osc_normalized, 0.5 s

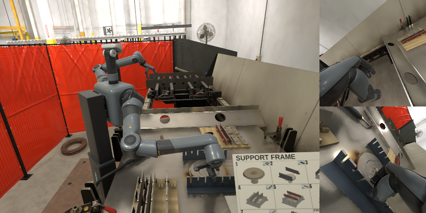R 218 -649 72, 17 -20 -96, 60 80 -6, 3, tips 17 35 124, 24 55 125, 6 54 125, -14 43 56. L 515 241 425, 0 -1 -100, -92 39 0, 45, tips 17 -16 123, 26 -78 125, 6 -77 125, -15 -78 121. Base. Camera -410 -1059 714, 58 75 -34, 78 -63 -5

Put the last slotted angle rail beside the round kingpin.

[-0.002, -0.001, 0.000, 0.000, 0.000, 0.000, 0.69, 0.000, -0.037, -0.002, 0.004, 0.036, 0.000, 0.000, 0.039, 0.000, 0.000, -0.008, 0.033, 0.000, 0.000, 0.000, 0.000, 0.000, 0.000, 0.07, 0.000, 0.000, 0.000, 0.000, 0.000, 0.000, 0.000, 0.000, 0.000, 0.000, 0.000, 0.000, 0.000, 0.000, 0.000]
